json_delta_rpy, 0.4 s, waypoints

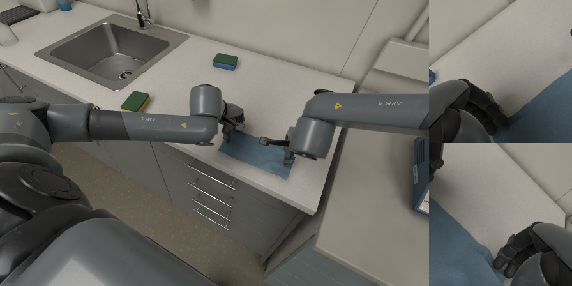R 551 38 16, 0 -4 -100, 98 17 0, 38, tips 17 20 123, 26 74 124, 6 74 124, -13 40 67. L 544 221 17, -1 -6 -100, -100 0 1, 38, tips 17 -20 124, 26 -74 125, 6 -74 124, -13 -40 67. Camera 114 38 554, 54 31 -79, 50 -87 0

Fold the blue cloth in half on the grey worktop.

{"right": {"position": {"x": -1.3, "y": -0.7, "z": -2.7}, "rotation": {"roll": -0.1, "pitch": 0.2, "yaw": 0.0}, "grip": 0.40, "thumb": {"thumb_x": 0.0, "thumb_y": 0.0, "thumb_z": 1.0}, "index": {"index_x": 0.3, "index_y": 0.3, "index_z": 0.1}, "middle": {"middle_x": 0.0, "middle_y": 0.1, "middle_z": 0.0}, "ring": {"ring_x": -0.2, "ring_y": 0.4, "ring_z": -0.4}}, "left": {"position": {"x": -1.7, "y": 0.3, "z": -2.2}, "rotation": {"roll": -0.1, "pitch": 0.2, "yaw": 0.0}, "grip": 0.41, "thumb": {"thumb_x": 0.1, "thumb_y": 0.0, "thumb_z": 0.1}, "index": {"index_x": -0.5, "index_y": -0.1, "index_z": 0.0}, "middle": {"middle_x": 0.0, "middle_y": -1.7, "middle_z": 0.8}, "ring": {"ring_x": -0.2, "ring_y": 0.0, "ring_z": -0.4}}}
